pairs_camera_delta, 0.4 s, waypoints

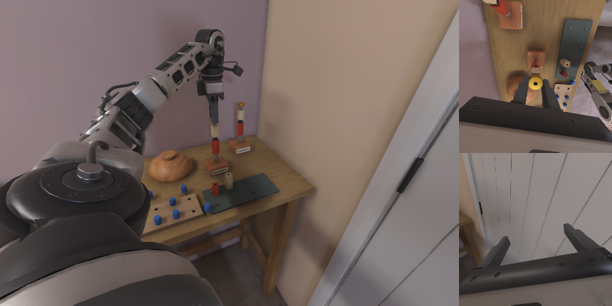R 460 196 -143, 56 -29 78, 79 -11 -61, 110. L -49 -113 636, 0 83 55, 24 54 -81, 26. Base. Head 55 33. Camera 465, 0 -84 -55

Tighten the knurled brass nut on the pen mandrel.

R: position x=+0 y=+0 z=+1 | L: position x=+0 y=-2 z=-1 rotation rx=-0.5 ry=-43.6 rz=-28.6 grip=-11 | base forward=+0 left=+0 turn_left=+0.0
